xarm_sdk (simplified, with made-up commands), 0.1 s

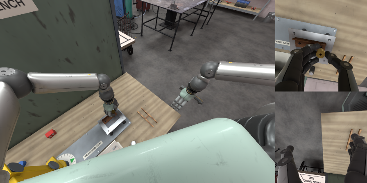R 376 -421 215, 15 -8 -99, -48 87 -14, 126, tips 0 -86 138, 23 85 140, 0 85 140, -23 84 140. L 450 66 156, -2 5 -100, 56 -83 -5, 19, tips 0 18 145, 23 -12 145, 0 -19 147, -23 -12 146. Base. Camera 124 -23 836, 54 -16 -83, -28 -96 0
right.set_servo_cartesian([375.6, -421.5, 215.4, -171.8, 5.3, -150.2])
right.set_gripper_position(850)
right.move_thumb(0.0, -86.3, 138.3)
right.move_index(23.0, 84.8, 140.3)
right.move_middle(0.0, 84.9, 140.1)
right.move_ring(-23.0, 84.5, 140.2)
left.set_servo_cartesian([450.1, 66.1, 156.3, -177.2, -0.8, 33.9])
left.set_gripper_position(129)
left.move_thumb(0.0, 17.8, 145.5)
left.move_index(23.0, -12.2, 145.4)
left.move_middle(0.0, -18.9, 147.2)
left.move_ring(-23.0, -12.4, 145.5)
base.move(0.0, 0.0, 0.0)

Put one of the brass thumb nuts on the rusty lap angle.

right.set_servo_cartesian([375.6, -421.1, 215.6, -171.8, 5.3, -150.2])
right.move_thumb(0.0, -86.6, 138.2)
right.move_index(23.0, 85.2, 140.0)
right.move_middle(0.0, 84.8, 140.1)
right.move_ring(-23.0, 85.1, 140.4)
left.set_servo_cartesian([449.5, 66.8, 147.6, -177.5, -0.9, 33.9])
left.set_gripper_position(28)
left.move_thumb(0.0, 11.8, 143.5)
left.move_index(23.0, -12.3, 145.4)
left.move_middle(0.0, -9.0, 144.2)
left.move_ring(-23.0, -11.8, 145.5)
base.move(-0.1, 0.1, 0.0)
